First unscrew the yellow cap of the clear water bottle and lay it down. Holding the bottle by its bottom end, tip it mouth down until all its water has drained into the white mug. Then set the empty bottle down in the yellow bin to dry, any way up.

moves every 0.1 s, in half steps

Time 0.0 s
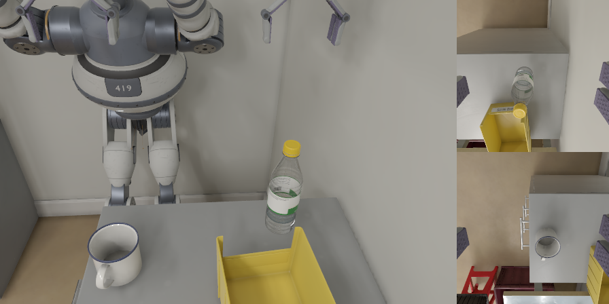C537 R435556400500600500600500509120e376522422 L537560419500600500600500509120e474526429

R500500500500500500468 L500500500500500500460
R508506496500492497500 L499504494500504500460
R519516492498478493500 L499508489500510500460
R532528485496462489500 L498512480500516500500
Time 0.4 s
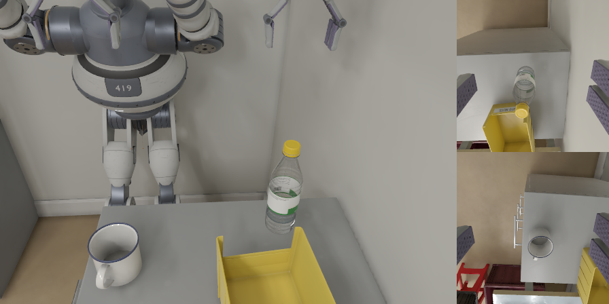C537 R438558399503600499598497519102e376523421 L536561417500600500600500504097e474526429

R541538481493450487500 L497516475500522500460
R546540481490442484500 L498518473500526500467
R547540483488438483500e497534469 L498518473500528500500
R545538485485438483500e492538468 L498516473500528500500
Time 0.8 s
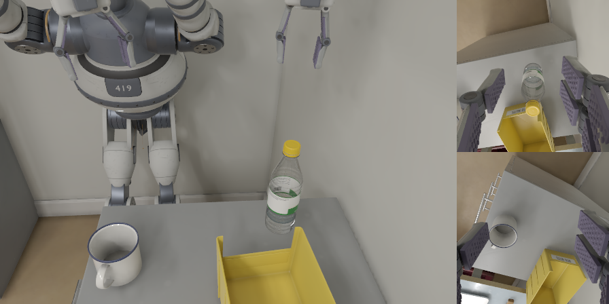C537 R447566396514599496582491556088e376528416 L536565412500600500599500487051e474527428

R543538488484440482500 L497514475500526500500
R542536490481440482500 L499512476498526499500
R539534490480440484500 L497514478497526500500
R537534492478440485500 L497512478500528500500e499506494
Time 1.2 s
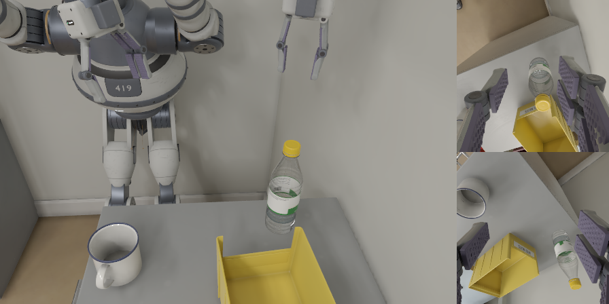C537 R455574393527596492551493586088e375534411 L535568407500600500595500468052e474527428

R537534492477440487500 L497512478500528500500e501508493
R535534492474442487500 L497512478500528500500
R533534493473444486500e492538478 L499514479499526502500
R535532495470444486500e492540478 L499512479500528500500
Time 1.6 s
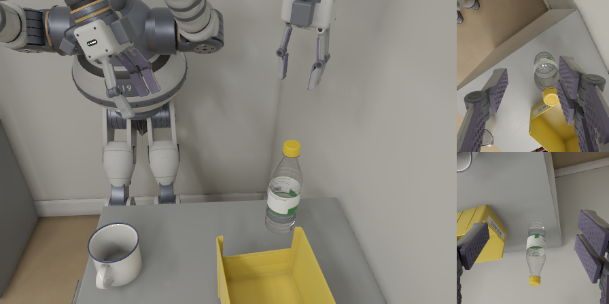C537 R462580392539591489513507599088e374541407 L535570403500600500587500451052e474528427

R535532495469444488500 L499512479498528499500
R533530493468444489500 L496512479498528499500
R532532495466446488500 L496512479500526500500
R532532495465448490500 L496510479500526500500
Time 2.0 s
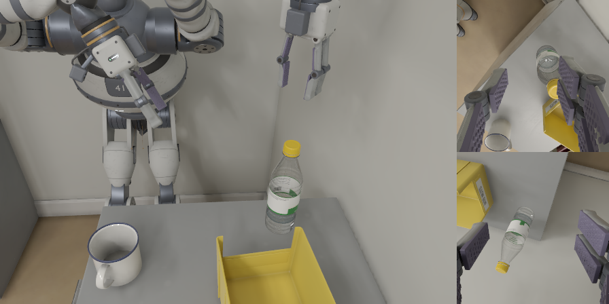C537 R469587391551585485476530592088e373548403 L535573398500600501576500435052e475529427

R532532498463450488500e494538485 L499510479500526500500
R532530498462450490500e496536486 L499510479497528500500
R531530497459452490500e497536488 L497512478499528502500e503502500
R531532497458452492500 L496512476500528500500e505506494
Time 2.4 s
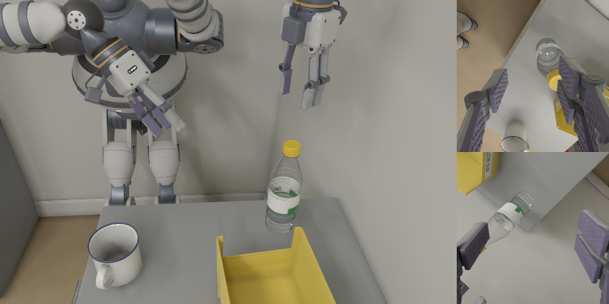C537 R476593390561577482451554568088e373555401 L534575394500600500562500421052e476529426

R532532498455452492500 L499510476500526500500e505506494
R531534497455454492500 L499514476500526500500e505508494
R531532497452456493500 L499512476498528499500e507504495
R530532498452458493500 L497512475498528499500e505506494
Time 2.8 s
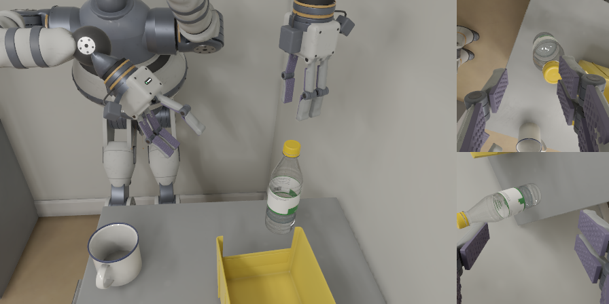C537 R482600389570568480438573529088e374561399 L534577389500600500545500411052e477530425

R531532499451460494500 L496512473499526502500
R532532498449462493500 L497514472499526502500
R532534498448464494500 L497516472500528500500
R532536498445464495500 L496516473498524499500
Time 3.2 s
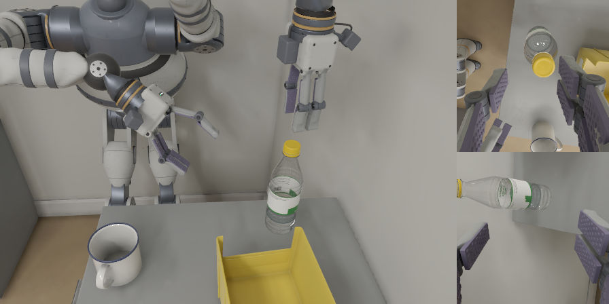C537 R489606389579558477439577484088e376566398 L533580383500600501528501404052e479532423

R532536498445466495500e517538495 L497514478498518499500
R534536499445468495500e514546496 L498508486497512500500
R532536498444470496500e520550498 L499504494500506500500
R534536499441472497500
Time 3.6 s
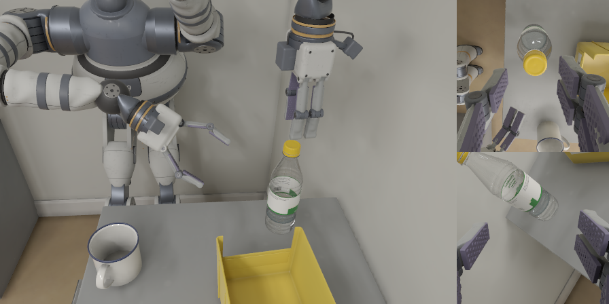C537 R496613389585546476449564443088e379574397 L533582381500600500521500402052e480532423

R534542499441474497500 L500502500500500500500
R535542497441476497500e518584507
R537544496440478495500e516608515
R539546496440480495500e515642532
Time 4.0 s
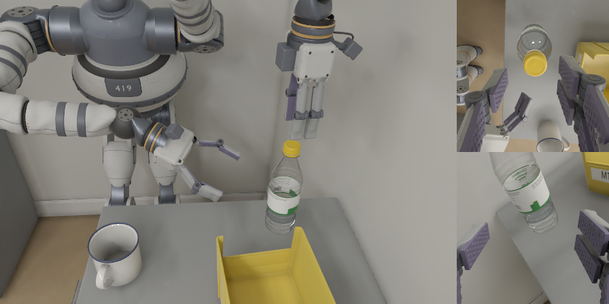C537 R503622388590534474463535414088e384589399 L533582381500600500521500402052e480532422

R541550497438482497500e520662555
R535550495446486498500e523648567 L500500500
R529546492454490497500e526610564
R519532492470494496500e519566546
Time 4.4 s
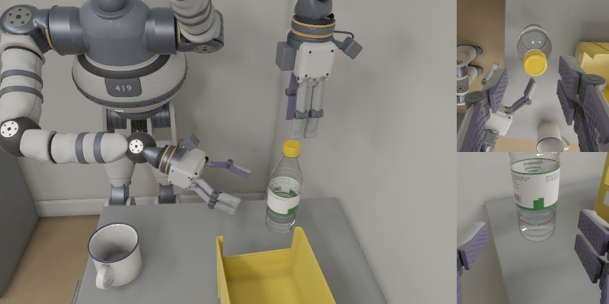C537 R510631387594524474473502404088e388615409 L533582381500600500521500402052e480532423

R508518496
hold
hold
R529508490 L500516497
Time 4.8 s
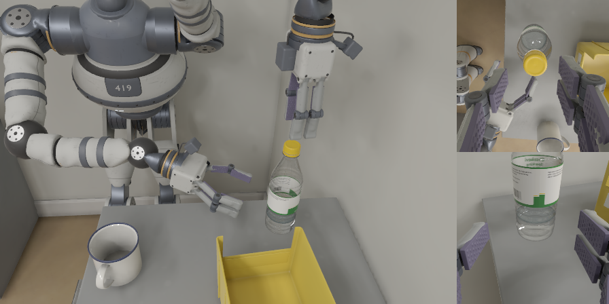C537 R511632387594522473473500404088e390619412 L533582381500600500521500402052e480532423

R559514478 L499532494
R585520471 L498542493
R589522469 L498540496
R576518476 L498532499e492514491
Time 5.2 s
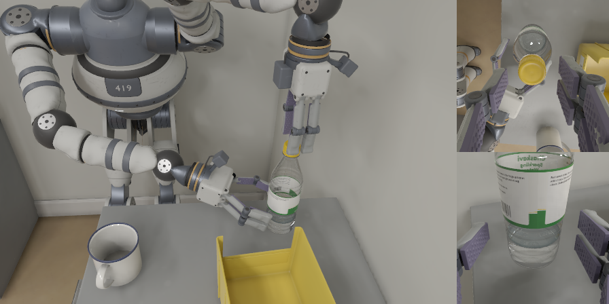C537 R527636382594522474473500404088e406613414 L532590380500600500521500402052e479534421

R555512482 L500526500e495514491
R529506490 L501516498
hold
hold
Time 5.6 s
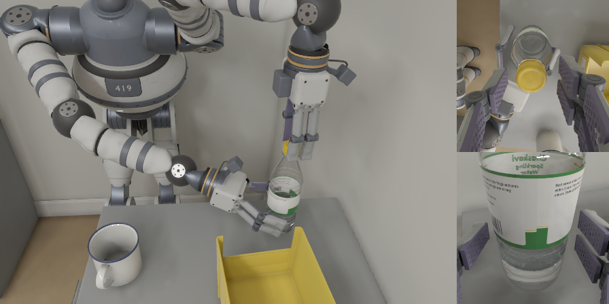C537 R532637380594522474473500404088e417608418 L532592380500600500521500402052e478536420

R500500500500502500468 L499500502500500500460
L500500500500500500460
L500500500500500500460
hold
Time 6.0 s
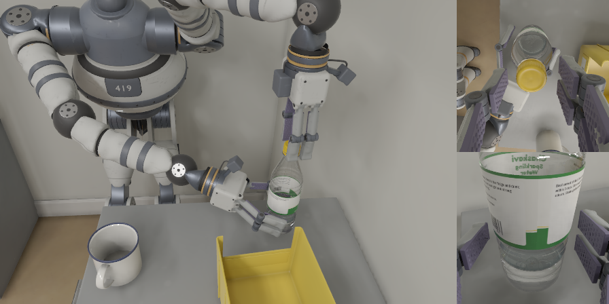C537 R532637380594522473472500404088e417608418 L532592380500600500521500402047e478536420

hold
L500500500500500500461
hold
hold
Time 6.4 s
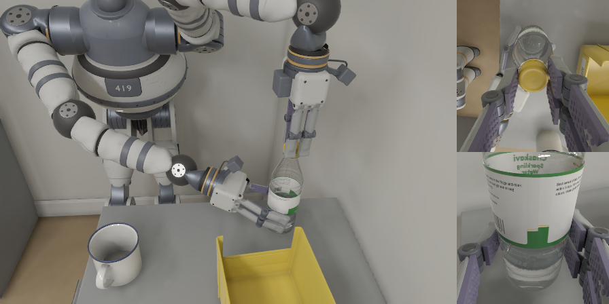C537 R532637380594522473472500404060e417608418 L532593380500600500521500402030e478536420

hold
R500500500499500502495
hold
hold
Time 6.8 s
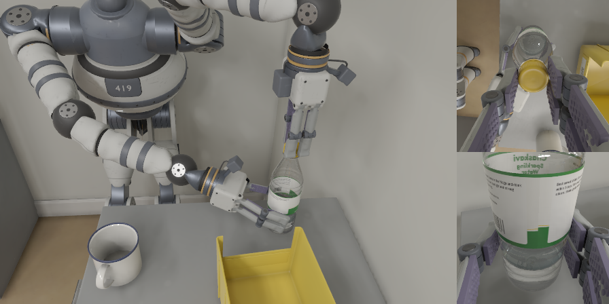C537 R532637380594522473472500404060e417608418 L532593380500600500521500402029e478536420

hold
hold
hold
L500498500500474500500
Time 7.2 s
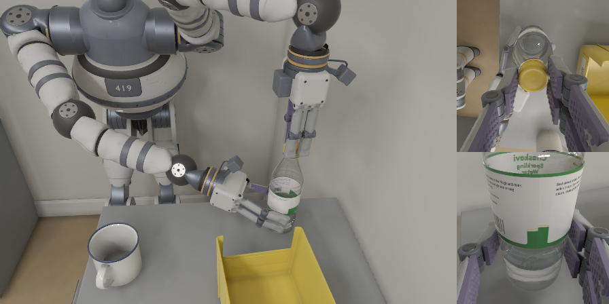C537 R532637380594522473472500404060e417608418 L532593380500600500522500402029e478536420

L500498500500446500500
L498500499500416500500e496516489
L501500498500398500500
L501500498501388498500
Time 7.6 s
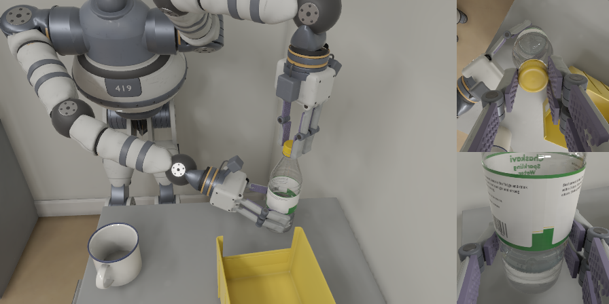C537 R532637380594523474473500404059e417607417 L532592380499600500572501431029e477538419

L501500498501386498500e493520489
L500500500500388500500
L500500500498390499500e492522488
L500500500500390500500
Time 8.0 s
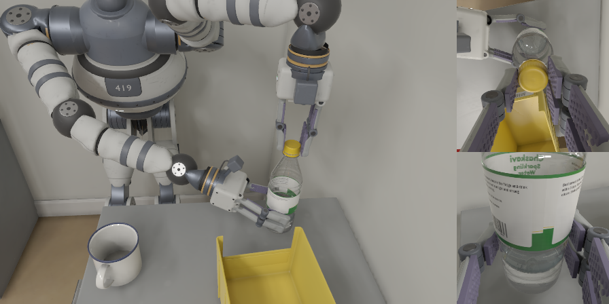C537 R532637380594523473472499404059e417607418 L532592380500600500600500501029e476542417

L500500500500390500500
L501500498500388500500e498516493
L500502500500390500500
R500500500501500498500 L501502498500390500500
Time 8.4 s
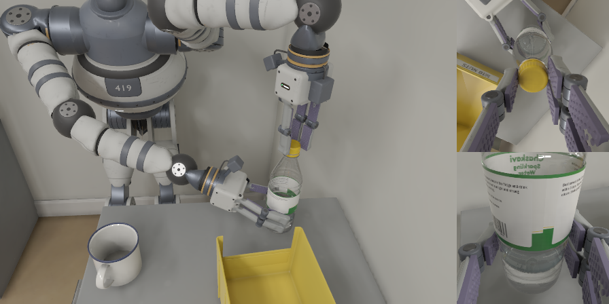C537 R532637380594523473472499404059e417608418 L532592380500600500571500570029e476545415

L500502500498388499500
L501502498498390499500
L501502498498390499500
L501502498500390500500
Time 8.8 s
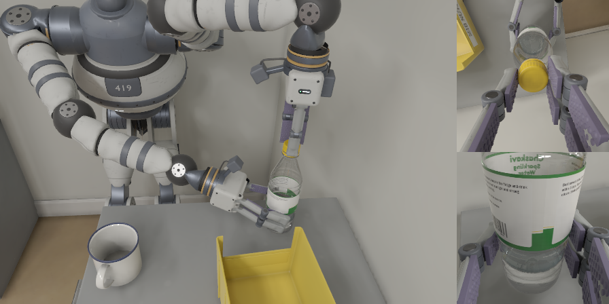C537 R532637380594522473472500404059e417608418 L532592380500600501502499600029e476547414

L500502500498390499500e496498502
L502502501498388499500
L503502500498390499500
L503504500498388499500e500498500
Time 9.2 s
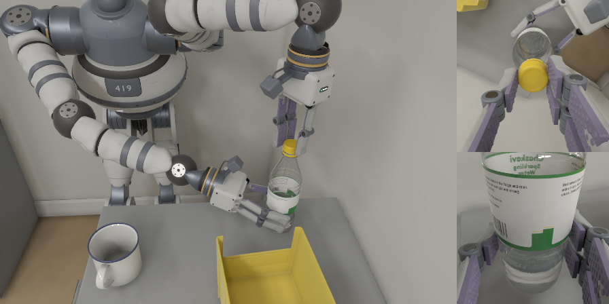C537 R532637380594522473472500404059e417608418 L532592380499600501432499573029e476547414

L501504498498388499500
L500504500498390499500
L501504498498390499500
L501504498498390499500e493500502
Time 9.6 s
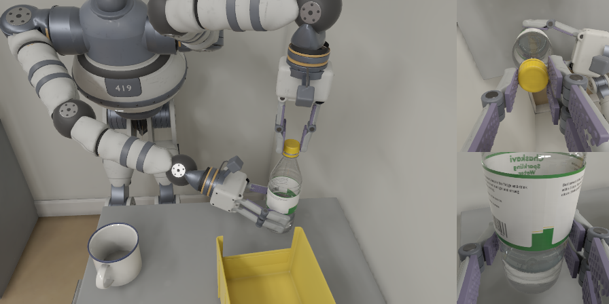C537 R532637380594522473472500404059e417608418 L532592380499600500400499505029e476547414

L501504498500388497500
L503504500500390497500
L501502498498396499500
L500494500500432500500
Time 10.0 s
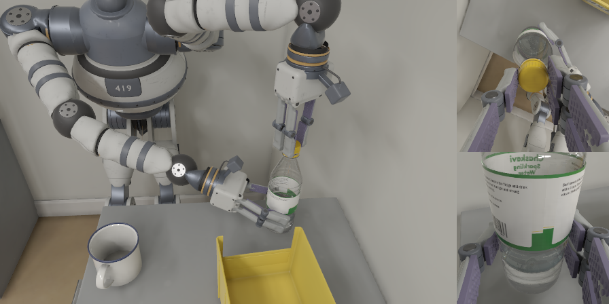C537 R532637380594522473472500404059e417608418 L532592380500600500422500437029e476547414

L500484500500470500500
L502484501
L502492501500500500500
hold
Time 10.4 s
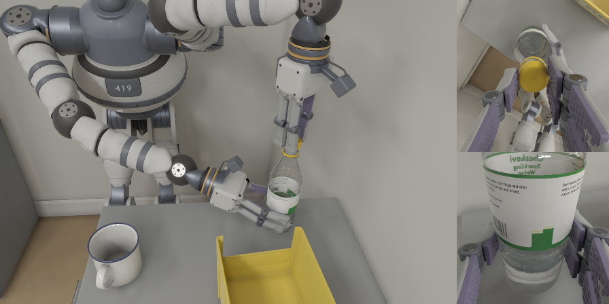C537 R532637380594522473472500404059e417608418 L532589380500600500426500433029e476546415

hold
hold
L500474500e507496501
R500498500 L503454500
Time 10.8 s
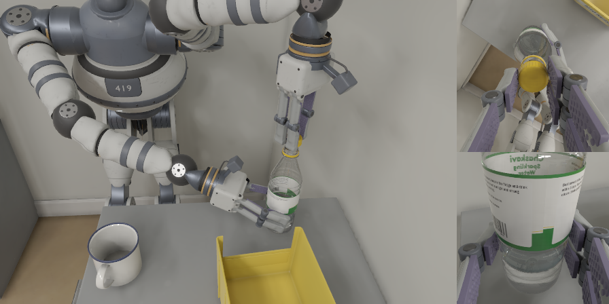C537 R532637380594522473472500404059e417608418 L532586380500600500426500433029e477546415

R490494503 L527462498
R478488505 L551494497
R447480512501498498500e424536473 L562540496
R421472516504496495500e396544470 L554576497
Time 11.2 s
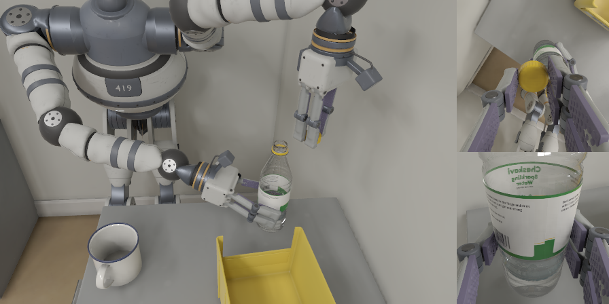C537 R525634382594522473472501404061e409611415 L542588379499600501426500433029e486545414

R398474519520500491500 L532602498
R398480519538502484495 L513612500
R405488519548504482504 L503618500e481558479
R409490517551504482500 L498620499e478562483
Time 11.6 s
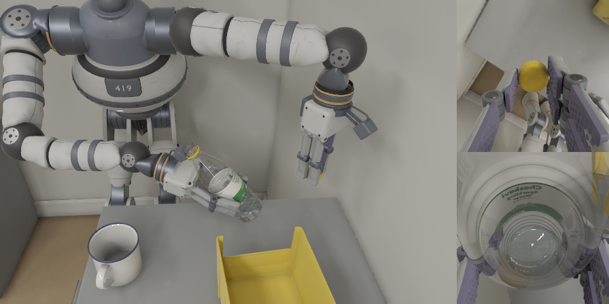C537 R505630385595520476471527408062e387621413 L545610379499600500426500433029e486555411

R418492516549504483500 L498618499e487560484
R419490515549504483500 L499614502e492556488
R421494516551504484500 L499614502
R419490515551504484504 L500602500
